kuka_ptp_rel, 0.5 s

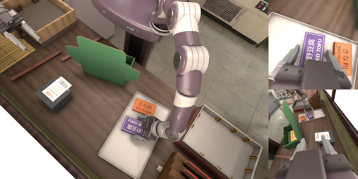R joints 23 44 21 71 -126 -84 39, 505 -182 254, 0 88 -48, 100 0 0, 56. L joints 38 68 17 62 -140 -56 36, 474 366 33, 15 -56 -82, -97 -25 0, 91. Torso joints 812. Base. Camera 661 353 795, -41 -14 -90, -56 82 13

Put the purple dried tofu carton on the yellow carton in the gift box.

L: PTP_REL {A1 0.09, A2 1.32, A3 -0.11, A4 -0.91, A5 0.22, A6 0.07, A7 0.09}
L: GRIP(88.3)
